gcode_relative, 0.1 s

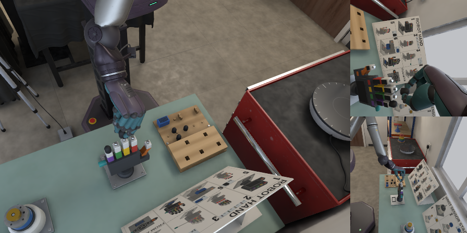R 521 -232 273, 21 -48 -85, 92 40 0, 4, tips 15 34 124, 15 60 125, 6 45 63, -10 42 56, -22 42 51. Base. Camera 816 -347 839, -39 38 -84, 57 81 11

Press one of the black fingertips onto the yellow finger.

G91 G1 X0.2 Y-3.8 Z-7.3 A0.0 B0.0 C0.0 S0.0
